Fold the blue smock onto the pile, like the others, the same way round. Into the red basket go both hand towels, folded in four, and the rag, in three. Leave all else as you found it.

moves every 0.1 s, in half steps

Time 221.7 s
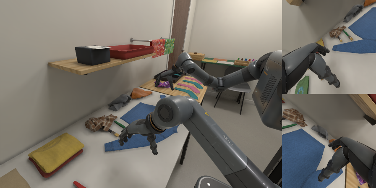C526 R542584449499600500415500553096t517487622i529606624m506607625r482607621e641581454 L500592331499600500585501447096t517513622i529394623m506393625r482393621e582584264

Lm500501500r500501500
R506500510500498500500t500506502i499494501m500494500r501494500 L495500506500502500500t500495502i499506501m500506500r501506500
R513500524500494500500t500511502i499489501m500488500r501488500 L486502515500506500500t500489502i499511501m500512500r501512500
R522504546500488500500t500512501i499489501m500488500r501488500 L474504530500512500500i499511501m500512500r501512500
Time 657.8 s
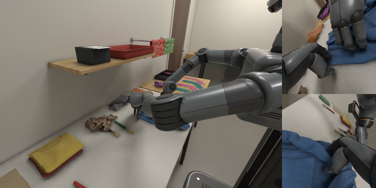C526 R531629426500600500419500442056t517511624i527583625m506583625r484583621e614536480 L498630427492600504486503401034t517478623i526428624m506428624r485428621e519551322

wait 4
L500504500
Li500500501
hold
hold
L498506499
hold
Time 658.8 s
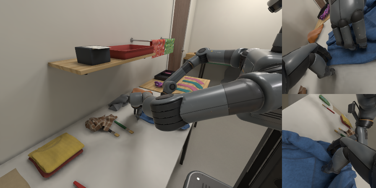C526 R531629425500600500419500442056t517511624i527583625m506583625r484583621e614536480 L498630428492600505486504401033t517478623i526429625m506428624r485428621e519552322

hold
Lt500497500i500505500m500503500r500504500
Lt500496500i499506499m500505500r500505500
Lt500496500i499507499r500506500
Lt500496500i499506499m500505500r500506500
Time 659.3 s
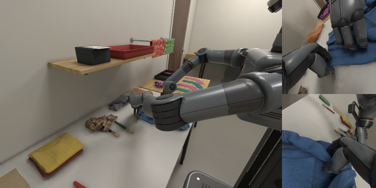C526 R531629426500600500419500442056t517511624i527583625m506583625r484583621e614536480 L498630428492600505486504401026t517475623i525433624m506432624r486432621e519552322

L501504498i500504500m500505500r501506500
L501504498t500496500i500503500m500505500r501506500
Lt500496500i500504500m500505500r501506500
Lt500496500m500505500r501506500
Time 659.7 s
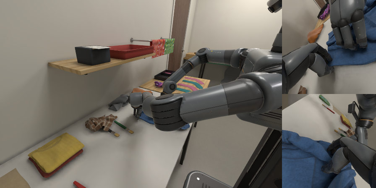C526 R531629426500600500419500442056t517511624i527583625m506583625r484583621e614536480 L498630428492600505486504401017t517471623i525438624m506438625r486440621e519552322

Lt500496500i500504500m500505500r501506500
Lt500496500i500504500m500505500r501506500
Lt500496500i500504500m500505500r501506500
Lt500496500i500504500m500505500r501506499
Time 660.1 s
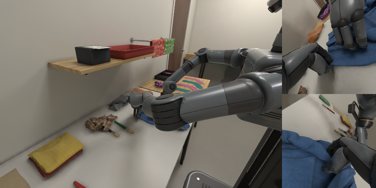C526 R531629425500600500419500442056t517511624i527583625m506583625r484583621e614536480 L498630428492600505486504401007t517467623i524442624m506444625r487447622e519552322

L499506497t500496500i500504500m500505500r500506499
Lt500496500i500504500m500505500
Lt500495500i500504500m500505500r500502500
Lt500495500i500505500m500505500
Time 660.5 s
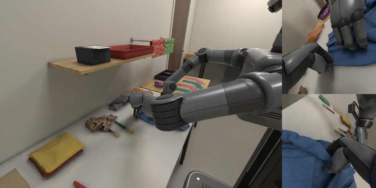C526 R531629426500600500419500442056t517511624i527583625m506583625r484583621e614536480 L498630428492600505486504401000t517464624i524446625m506449625r487453621e519552322

Lt500494499i499506499
Lt500497499i499506499
L499506497t502479493i499511496m500508496
Lt505465484i498519491m500512493
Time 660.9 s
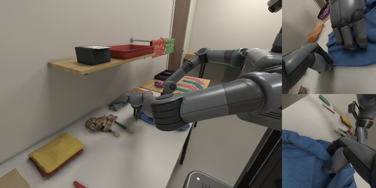C526 R531629426500600500419500442056t517511624i527583625m506583625r484583621e614536480 L498630428492600505486504401000t516465625i524449625m506451626r487453621e519552322

Lt507455475i498524487m500514491
hold
hold
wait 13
Rt500503500i500497500m500496500r500497500
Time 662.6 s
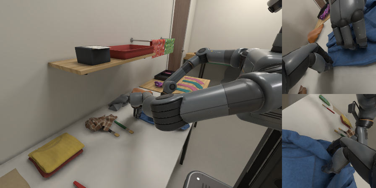C526 R531629425500600500419500442056t517511624i527583625m506583625r484583621e614536480 L498630428492600505486504401000t515461624i524449625m506450626r487453621e519552322

Rt500504500i500496500m500495500r500495500
Ri500495500m500495500
Rt500504500i500495500m500495500r500495500
Rt500504500i499494500m500495500r500495500
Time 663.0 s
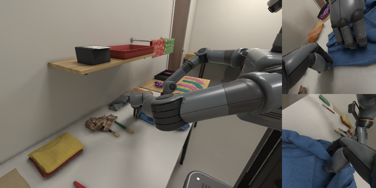C526 R531629425500600500419500442047t517514624i526578625m506578625r485578621e614536480 L498630428492600505486504401000t515461624i524449625m506450626r487453621e519552322

Rt500504500i499494500m500495500r500495500
Rt500504500i499494500m500495500r500495500
Rt500505500i499494500m500495500r500495500
Rt500505500i499493500m500495500r500495500
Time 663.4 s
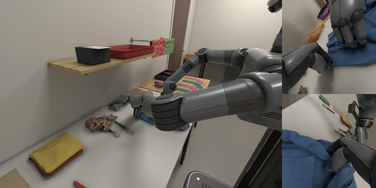C526 R531629425500600500419500442035t517519624i526570625m506571625r485572621e614536480 L498630428492600505486504401000t515461624i524449625m506450626r487453621e519552322

Rt500506500i499493500m500495500r500495500
Rt500506500i499493500m500495500r500495500
Rt500506500i499493500m500495500r500495500
Rt500506500i499493500m500495500r500495500
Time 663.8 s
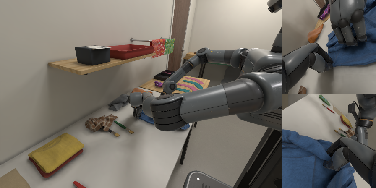C526 R531629425500600500419500442021t517526624i525562625m506565625r486566621e614536480 L498630428492600505486504401000t515461624i524449625m506450626r487453621e519552322

Rt500506499i499493499m500494499r500495500
Rt500506499i499492499m500494499r500495500
Rt500506500i499493500m500495500r500495500
Ri499495500m500496500r500495500
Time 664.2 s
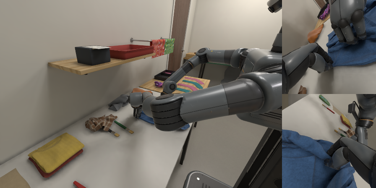C526 R531629425500600500419500442007t517533624i524553625m506558624r486559621e614536480 L498630428492600505486504401000t515461624i524449625m506450626r487453621e519552322

Rt500504500i499494499m500496500r500495500
Rt500506499m500495500r500495500
Rt500507499m500495500r500495500
Rt500503499i500498499m500495500r500495500
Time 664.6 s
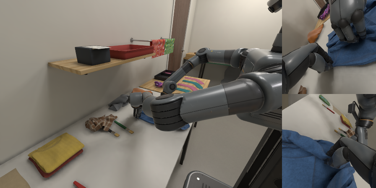C526 R531629425500600500419500442002t517534624i524551625m506554625r487553621e614536480 L498630428492600505486504401000t515461624i524449625m506450626r487453621e519552322

Rm500494499r500495500
Rt500505499i500497499m500499500r500495500
Rt502522493i499489496m500496497
Rt505537484i498481491m500492495
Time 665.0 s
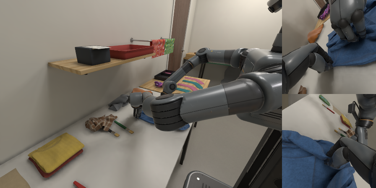C526 R531629425500600500419500442000t516534624i524549625m506551625r487548621e614536480 L498630428492600505486504401000t515461624i524449625m506450626r487453621e519552322

Rt507545476i498475487m500488493
Ri498475486
hold
Rt508543476i498474486
